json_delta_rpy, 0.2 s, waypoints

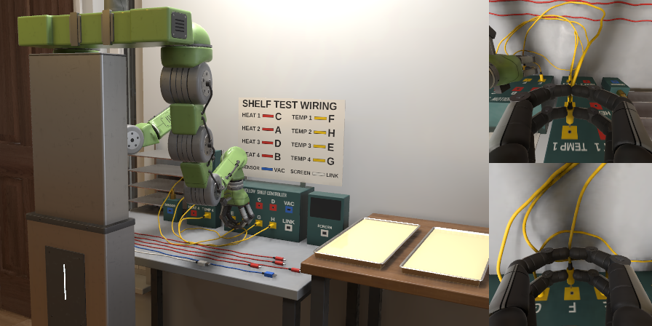R 531 -104 839, 12 0 -99, 1 100 0, 0, tips 19 -7 131, 18 6 131, -18 11 130, -18 -11 130. L 532 63 1035, 11 0 -99, 1 100 0, 0, tips 18 7 130, 18 -6 130, -18 -11 130, -18 10 129. Base. Camera -1123 -1035 1351, 87 47 -14, 48 -88 1

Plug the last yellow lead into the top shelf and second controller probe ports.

{"right": {"position": {"x": 2.3, "y": 0.7, "z": -1.0}, "rotation": {"roll": -0.2, "pitch": -0.2, "yaw": 0.3}, "thumb": {"thumb_x": 0.0, "thumb_y": 9.5, "thumb_z": -6.4}, "index": {"index_x": 0.0, "index_y": -14.5, "index_z": -10.0}, "middle": {"middle_x": 0.0, "middle_y": -13.8, "middle_z": -8.2}, "ring": {"ring_x": 0.0, "ring_y": 13.4, "ring_z": -7.5}}, "left": {"position": {"x": 3.6, "y": 0.7, "z": -1.8}, "rotation": {"roll": -0.3, "pitch": -0.6, "yaw": -0.4}, "thumb": {"thumb_x": 0.0, "thumb_y": -9.2, "thumb_z": -6.3}, "index": {"index_x": 0.0, "index_y": 14.5, "index_z": -9.2}, "middle": {"middle_x": 0.0, "middle_y": 13.5, "middle_z": -8.1}, "ring": {"ring_x": 0.0, "ring_y": -13.2, "ring_z": -7.7}}, "base": {"forward": 0.1, "left": 0.0, "turn_left": 0.0}}
